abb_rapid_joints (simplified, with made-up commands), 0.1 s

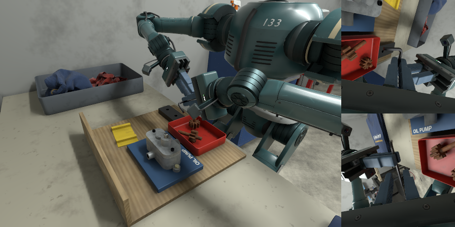R joints 91 57 -99 131 -64 29 55, 330 -18 187, -2 86 -51, -1 -51 -86, 20. L joints 73 53 -80 126 -74 37 59, 360 7 178, 1 -86 -51, 0 -51 86, 4. Torso joints 355. Base. Camera 675 397 432, -47 -72 -51, -84 55 1
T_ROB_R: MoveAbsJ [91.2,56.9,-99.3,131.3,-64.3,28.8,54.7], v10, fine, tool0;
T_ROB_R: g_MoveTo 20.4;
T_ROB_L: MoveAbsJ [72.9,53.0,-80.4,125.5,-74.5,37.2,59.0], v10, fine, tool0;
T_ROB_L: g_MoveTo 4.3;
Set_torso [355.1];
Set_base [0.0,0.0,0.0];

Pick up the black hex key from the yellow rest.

T_ROB_R: MoveAbsJ [92.2,52.8,-102.6,131.1,-70.6,25.1,60.6], v200, fine, tool0;
T_ROB_L: g_MoveTo 0.3;
Set_base [-0.1,0.0,0.0];
